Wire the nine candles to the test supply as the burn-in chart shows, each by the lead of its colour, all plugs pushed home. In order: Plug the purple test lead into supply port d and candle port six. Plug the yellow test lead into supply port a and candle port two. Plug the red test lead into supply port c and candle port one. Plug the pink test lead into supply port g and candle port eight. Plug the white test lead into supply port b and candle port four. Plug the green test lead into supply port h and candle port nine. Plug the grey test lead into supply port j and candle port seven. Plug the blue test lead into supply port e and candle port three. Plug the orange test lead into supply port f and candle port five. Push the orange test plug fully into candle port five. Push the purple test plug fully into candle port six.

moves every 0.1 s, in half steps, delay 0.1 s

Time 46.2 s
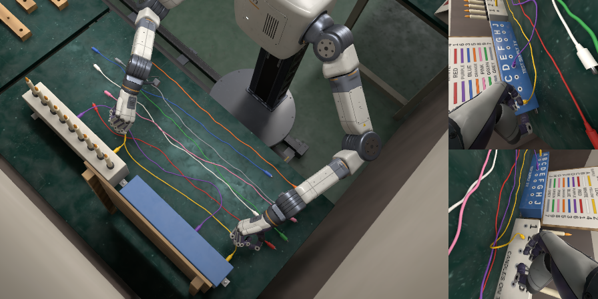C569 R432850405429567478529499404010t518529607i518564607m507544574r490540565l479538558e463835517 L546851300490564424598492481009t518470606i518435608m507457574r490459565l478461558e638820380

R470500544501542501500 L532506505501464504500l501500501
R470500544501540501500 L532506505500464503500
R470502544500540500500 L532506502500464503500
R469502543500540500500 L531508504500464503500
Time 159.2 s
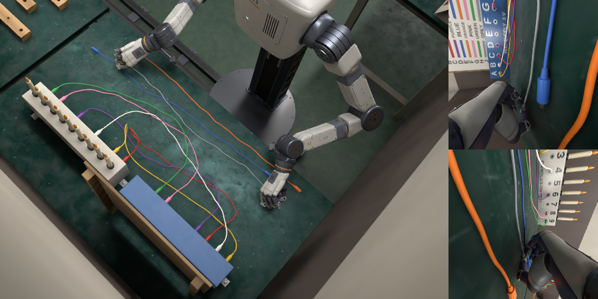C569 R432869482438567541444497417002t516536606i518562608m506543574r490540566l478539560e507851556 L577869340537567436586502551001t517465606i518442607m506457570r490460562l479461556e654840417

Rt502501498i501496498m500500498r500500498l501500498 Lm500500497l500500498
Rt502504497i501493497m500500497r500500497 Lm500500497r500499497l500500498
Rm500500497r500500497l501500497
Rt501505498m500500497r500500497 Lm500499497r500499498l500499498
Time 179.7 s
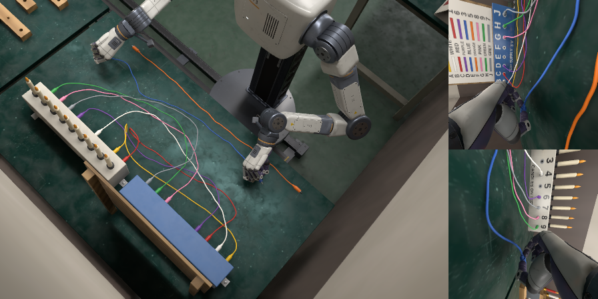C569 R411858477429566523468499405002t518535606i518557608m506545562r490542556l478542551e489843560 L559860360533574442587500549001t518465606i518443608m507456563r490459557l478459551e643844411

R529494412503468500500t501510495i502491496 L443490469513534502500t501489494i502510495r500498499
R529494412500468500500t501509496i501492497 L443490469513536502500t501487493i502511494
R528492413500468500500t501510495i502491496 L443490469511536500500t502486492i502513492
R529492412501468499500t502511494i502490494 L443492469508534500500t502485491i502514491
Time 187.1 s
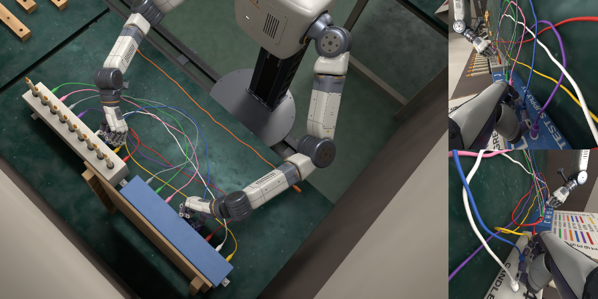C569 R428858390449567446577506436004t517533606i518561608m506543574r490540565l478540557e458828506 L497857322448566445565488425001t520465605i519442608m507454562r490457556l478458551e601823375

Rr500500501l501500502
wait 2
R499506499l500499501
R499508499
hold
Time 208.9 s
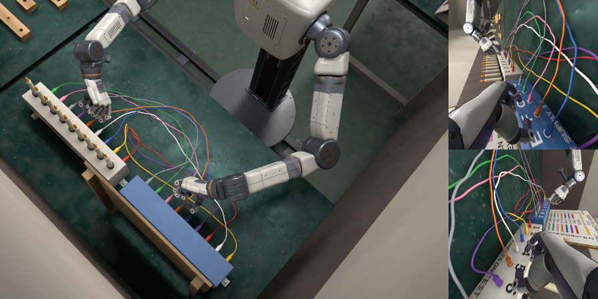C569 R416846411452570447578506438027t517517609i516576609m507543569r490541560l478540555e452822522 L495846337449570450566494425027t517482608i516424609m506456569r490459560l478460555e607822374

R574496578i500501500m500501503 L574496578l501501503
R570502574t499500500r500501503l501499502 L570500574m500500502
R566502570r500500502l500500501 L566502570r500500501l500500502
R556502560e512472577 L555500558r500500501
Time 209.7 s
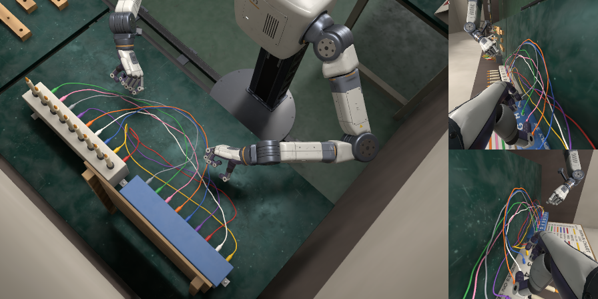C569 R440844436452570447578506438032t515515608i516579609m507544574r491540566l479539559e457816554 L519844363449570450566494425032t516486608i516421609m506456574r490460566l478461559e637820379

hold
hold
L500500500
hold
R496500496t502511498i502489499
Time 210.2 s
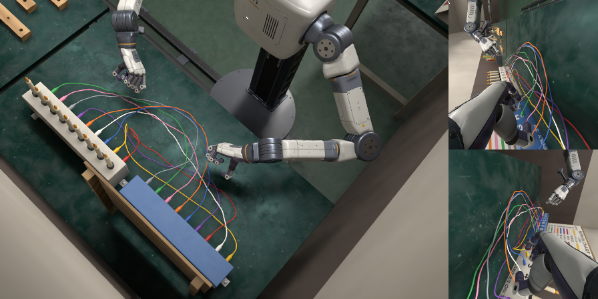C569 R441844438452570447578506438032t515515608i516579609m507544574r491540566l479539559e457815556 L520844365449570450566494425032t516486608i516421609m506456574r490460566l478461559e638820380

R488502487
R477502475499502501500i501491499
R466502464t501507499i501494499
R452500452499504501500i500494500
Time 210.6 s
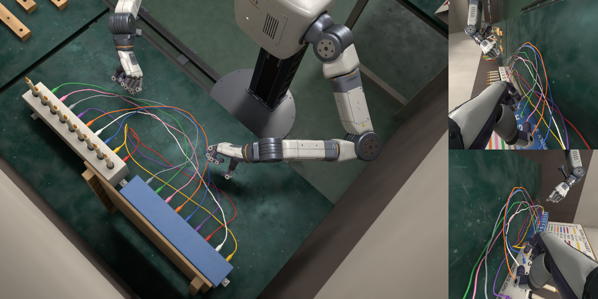C569 R438845434452569447578506438016t517525606i517568608m507544574r491540566l479539559e456817553 L521844365449570450566494425032t516486608i516421609m506456574r490460566l478461559e638820380

R444502440t500504500i500495500
R437502433499504501500t499497500i500498499
R434502430t500503498i501492496m500500498r500501498l500500498
R435502432499504501500t500502500i500499500m499500500r499500500l501500500
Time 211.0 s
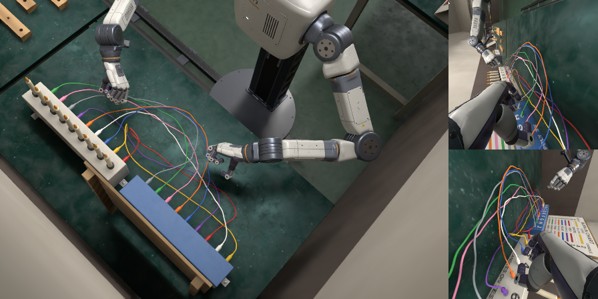C569 R427845422450569447577506436010t517528606i518563607m507544574r491540566l479539559e454821540 L520844364449570450566494425032t516486608i516421609m506456574r490460566l478461559e638820380

R435506432l500500501
R441520437499504501500t500503499i500498500m500500501r499500500l500500501
R449538449499504501500t500501500i500501500r500500501
R466550466r501500500
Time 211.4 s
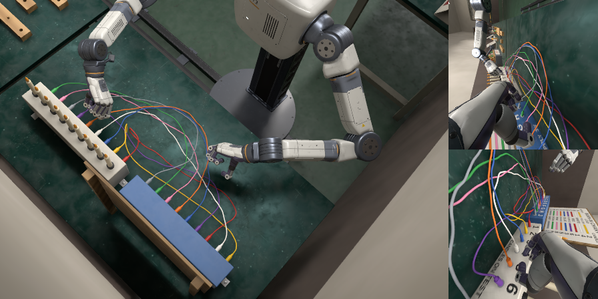C569 R414848409449568447575506435004t517533605i518560607m506544574r490540566l478539559e453823522 L521844364449570450566494425032t516486608i516421609m506456574r490460566l478461559e638820380

R479550481498504504500
R492540491
R499526499499504501500
R500512500
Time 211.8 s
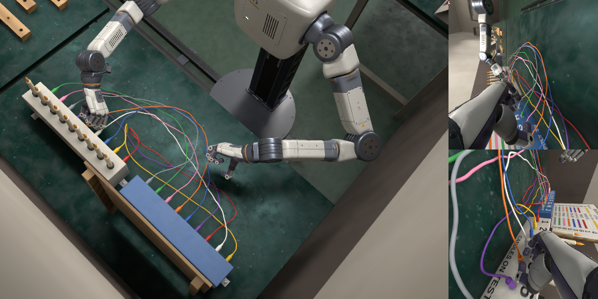C569 R411857405447567448574506433005t517533606i518562607m507544574r491540566l479539559e455825516 L520844365449570450566494425032t516486608i516421609m506456574r490460566l478461559e638820380

hold
R500502500i500500501
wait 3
R500504500500494500500t500500501i500499500
R500504500500490500500
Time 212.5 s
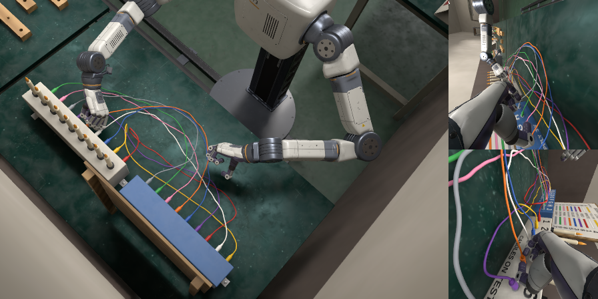C569 R411857405447567448573506432005t517533606i518562608m507544574r491540566l479539559e455826516 L521844365449570450566494425032t516486608i516421609m506456574r490460566l478461559e638820380

R499502499500492500500
hold
hold
hold
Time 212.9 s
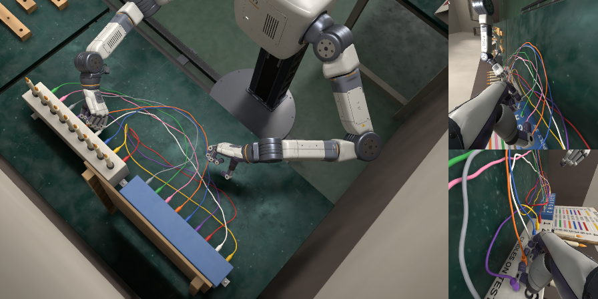C569 R411858405449567446576506436005t517533607i518561608m507544574r491540566l479539559e455826515 L521844365449570450566494425032t516486608i516421609m506456574r490460566l478461559e638820380

Rt500505500i500495500
hold
Rt500502500i500495500
Rt501502497i501496497
Rt501509493i502490493m500500497r499500498l500500498
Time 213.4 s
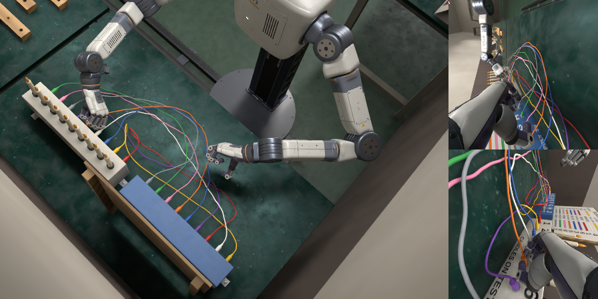C569 R411858405449567446576506436001t517535608i518558609m507544574r491540566l479539559e455826515 L521844365449570450566494425032t516486608i516421609m506456574r490460566l478461559e638820380

Rt502516490i503485490r500500497l501500497
Rt502517490i503485490m500500497r500500497
Rt502518490i503484490m500500497r500500497l501501497
Ri503483489m500500497r500500497
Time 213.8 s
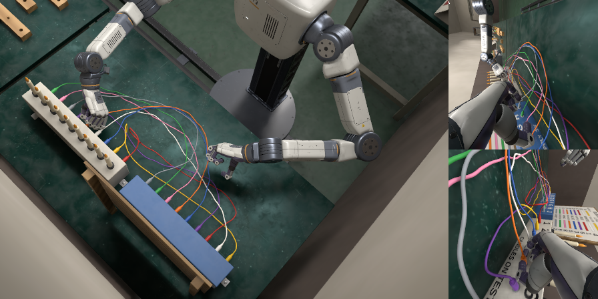C569 R410858405449567446576506436001t518535606i519557608m507544571r490540563l479539557e455825515 L521844364449570450566494425032t516486608i516421609m506456574r490460566l478461559e638820380

Rm500500497r500500497l500500498
Rm500500497r500500497l500500498
R499500499
Rm500500497r500501497l500501498
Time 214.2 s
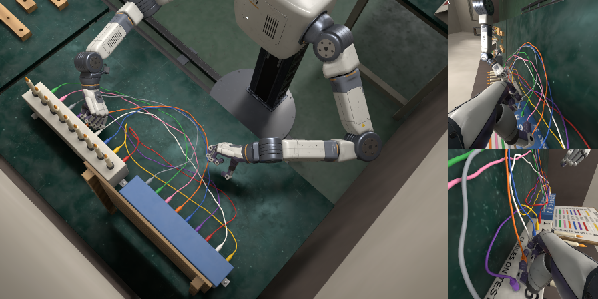C569 R411858405449567446576506436001t517535606i518557608m507544566r491540559l479540553e455826515 L521844365449570450566494425032t516486608i516421609m506456574r490460566l478461559e638820380

hold
hold
R499498499499496501500m500501498r499501499l500501499
R497496497499494501500
R495496494499494501500
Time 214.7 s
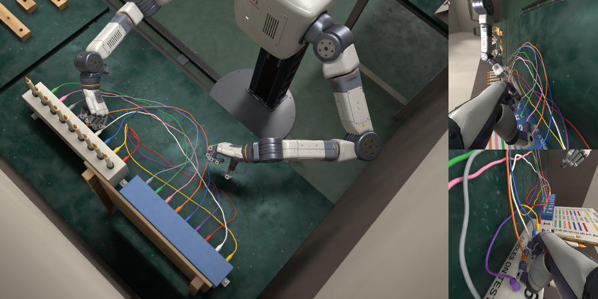C569 R411858405450566444578506437001t517535606i518557608m507545563r490541557l478542551e455825514 L521844365449570450566494425032t516486608i516421609m506456574r490460566l478461559e638820380

R490496490r500502499
R488498487
R486498485
hold
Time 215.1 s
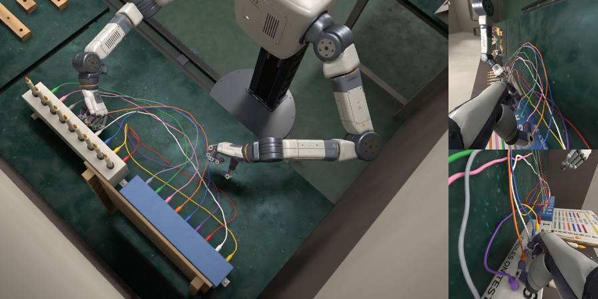C569 R410858404451566444579506439001t520535606i518557608m507545563r490543556l478542551e455825513 L521844365449570450566494425032t516486608i516421609m506456574r490460566l478461559e638820380

hold
hold
R496500496t499509496i502491495
R500500500t499500500i500499500
R501496501t500498500i500502500
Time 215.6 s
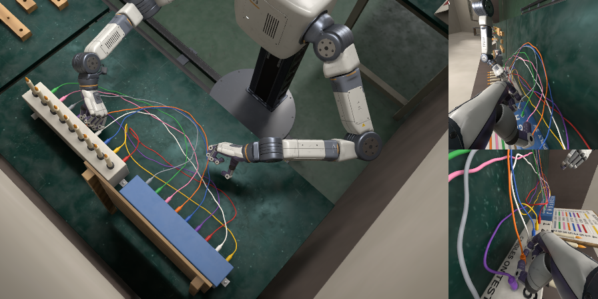C569 R410858404451566443579506439001t520535606i519557608m507545563r490543556l478542551e455825513 L521844365449570450566494425032t516486608i516421609m506456574r490460566l478461559e638820380

R503490503t500498500
R504474504
R507462510
R508454523t499500500i499503500m500499505r500498504l501498502
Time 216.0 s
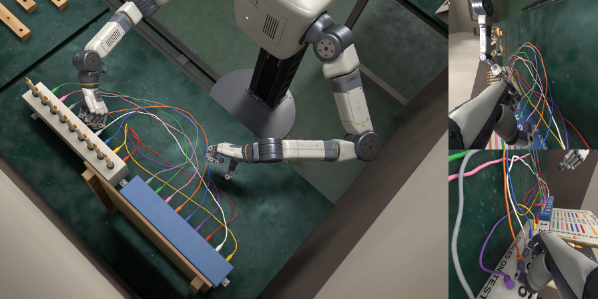C569 R411854404450566443579506439004t520533606i519559608m507545563r490543556l478542551e454825514 L521844364449570450566494425032t516486608i516421609m506456574r490460566l478461559e638820380

R503452538500502500500t498500500m500498507r500499503l500499503
R487466551501504499500m500498508r500498507l500498506
R469486551501506499500m500500506
R458518529501506499500m500501504r500500504l500500503
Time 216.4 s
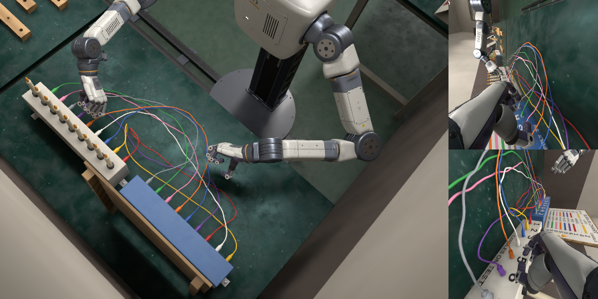C569 R410846413449566445577507437005t518533606i518562608m507542570r490541562l478540556e452822521 L521844365449570450566494425032t516486608i516421609m506456574r490460566l478461559e638820380

R460544502500506500500m500500502r500500502l501500502
R474554487500506500500m499501502r500500502
R486546488500506500500t499500500
R496532496r500500501l500500501
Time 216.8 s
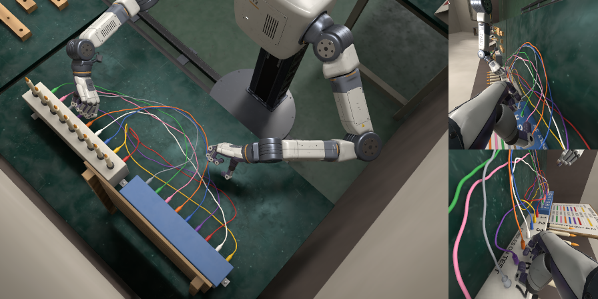C569 R403854413448567447575506434005t518532606i518562608m506543574r490541565l479539559e453823520 L520844364449570450566494425032t516486608i516421609m506456574r490460566l478461559e638820380

R499518499500504500500
R500508500
hold
hold
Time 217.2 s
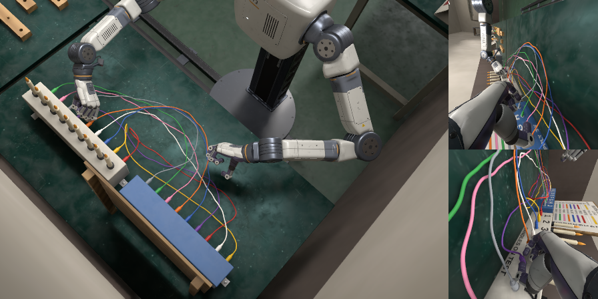C569 R402857413447567448573506432006t517532606i518562608m506544574r490541566l479539559e454825519 L521844365449570450566494425032t516486608i516421609m506456574r490460566l478461559e638820380

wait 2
R499504499500494500500t500502499i500498499
R497506497500490500500t501504498i501496498m500500498r500500498l500500498
R499506499500492500500t500501500i500499500m501500500r500499500l501500500
Rt500499501m500500501r500500501l500500501
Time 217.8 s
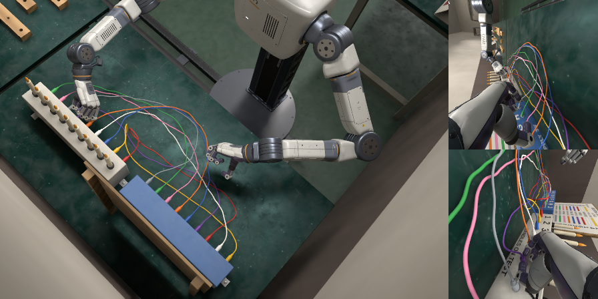C569 R402858413449567446576506435002t518535605i518560607m506544573r490541565l478539558e454825518 L521844365449570450566494425032t516486608i516421609m506456574r490460566l478461559e638820380

R500502500t500498502
hold
Ri500496501
hold
Ri500495500
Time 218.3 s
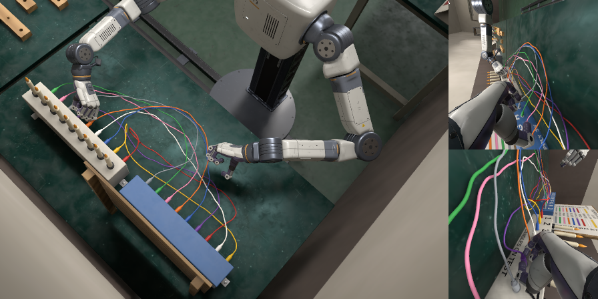C569 R402858413449567446576506436003t517533606i518558609m506543574r490540566l478539560e454825518 L521844365449570450566494425032t516486608i516421609m506456574r490460566l478461559e638820380

Rt501504499i501497498l501500499
Rt501511495i502492494m500500497r500500497l501500498
Rt502517490i503487490l501500497
Rt501513493i502489493m500500497r500500497
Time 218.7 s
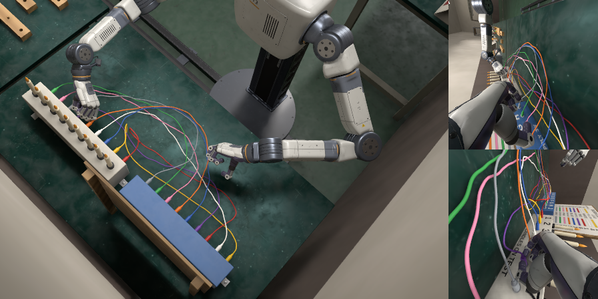C569 R402858413449567446576506436001t518535606i519558608m506544572r490540564l479539558e454825518 L521844365449570450566494425032t516486608i516421609m506456574r490460566l478461559e638820380

Rt501508496i501493496m500500497r500500497l501500497
Rt501507496m500500497r500500497
R500498497m500500497r500500497l500500498
R500496497m500500497r500500497l500500498
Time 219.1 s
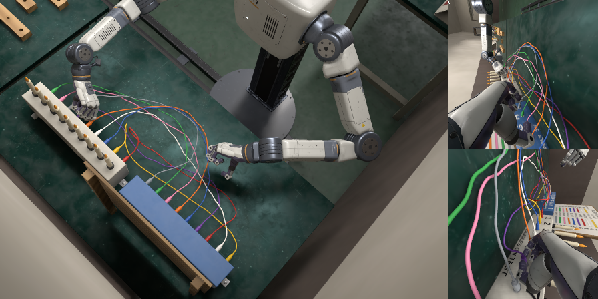C569 R402858413449567446576506436001t517535606i518558608m506544569r490540561l480539555e454825518 L521844365449570450566494425032t516486608i516421609m506456574r490460566l478461559e638820380

hold
Rm500500497r500501497l500501498
hold
Rm500500497l500501498
Rt500507497m500501498r499501499
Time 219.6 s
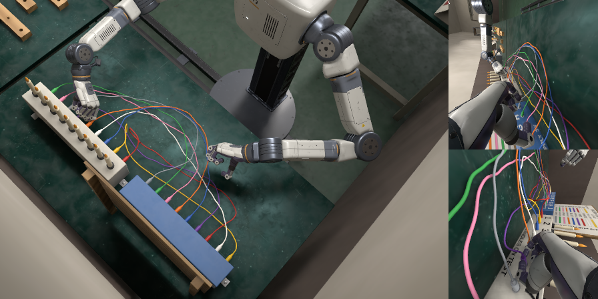C569 R402858413449567446576506436001t518535606i519558608m506544565r491541557l479540552e454824518 L520844365449570450566494425032t516486608i516421609m506456574r490460566l478461559e638820380

R499498499500496500500
R496496496499494501500t501509495i502492495r499501499l500501499
R493496493499494501500t501511494i502490494r500502499
R492498491t501513493i502488493
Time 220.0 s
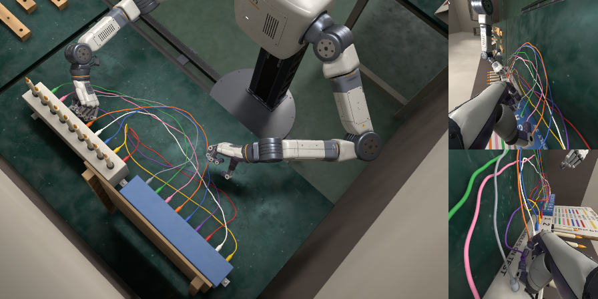C569 R402858412451566444578506438001t519535605i519558607m506545563r490542556l478542551e454824517 L521844365449570450566494425032t516486608i516421609m506456574r490460566l478461559e638820380

R489498488t500514493i502487493
R488500487t500516491i503485491
R488500487
hold
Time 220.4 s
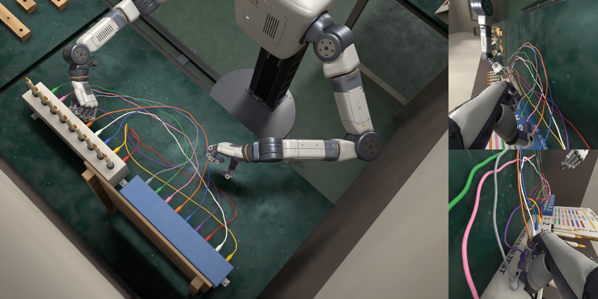C569 R401858411451566444579506439001t520535605i518558607m506545563r490543556l478542551e454824515 L521844365449570450566494425032t516486608i516421609m506456574r490460566l478461559e638820380

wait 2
R496500496t499509496i501492496
R500500500t499500500i500499500
R501496501500500500500t500498500i500501500
R501490501
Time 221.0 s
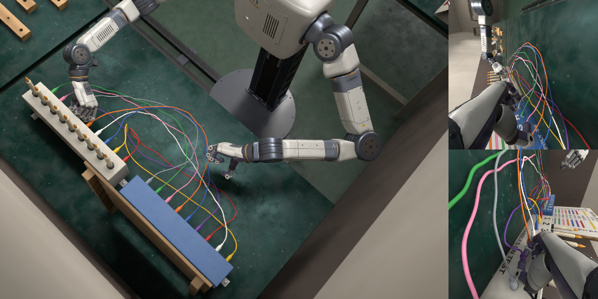C569 R401857411451566443579506439002t520534606i518558607m506545563r490543556l478542551e454824516 L521844365449570450566494425032t516486608i516421609m506456574r490460566l478461559e638820380

R504476504i500501500
R511464512i500502500m500500501
R523452522t498488502i498514500m500499505r500499502l500499501e489486544
R536448535t496483503i497520502m500498507r500498506l501498505
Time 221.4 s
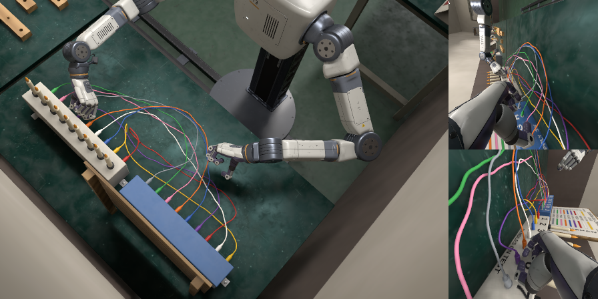C569 R403852413451566443579506439005t520533606i518560607m506545564r490543556l478542551e452822520 L521844364449570450566494425032t516486608i516421609m506456574r490460566l478461559e638820380

R550460541m500499507r500498504l500499504
R562474543t498492501m500500506r500498506l501499506
R570490542r500499505
R571496540l501499504
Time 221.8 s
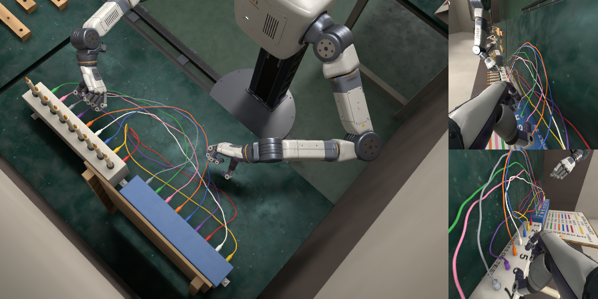C569 R411845420450566444579506438030t516516608i516579609m506543572r490541561l478540556e452821531 L521844365449570450566494425032t516486608i516421609m506456574r490460566l478461559e638820380

R571500540r500500502l500500502
R572500539m500500501r500500501l500500501
R572502539
R571502537
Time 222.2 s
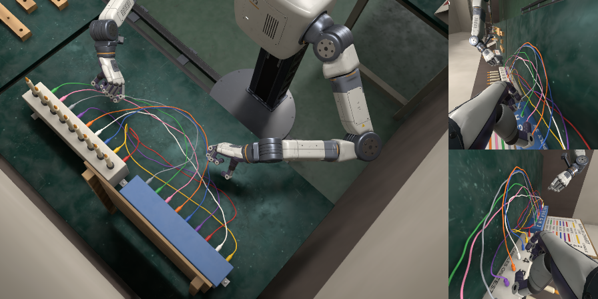C569 R426844428450566444579506438031t516515608i516579609m506543574r490540565l479539559e455820544 L521844365449570450566494425032t516486608i516421609m506456574r490460566l478461559e638820380

R564500536
R554500531
R540500522
R528500515
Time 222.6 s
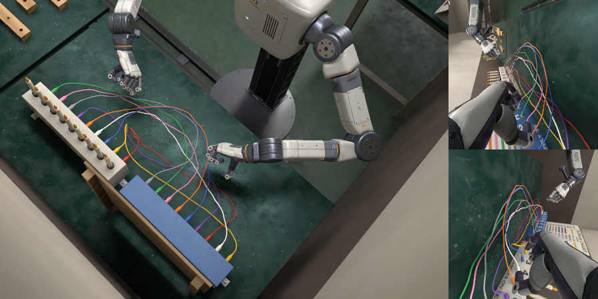C569 R439845436451566443579506439031t516515608i516579609m506543574r490540566l479539559e457817555 L521844365449570450566494425032t516486608i516421609m506456574r490460566l478461559e638820380

R514500506
hold
hold
hold
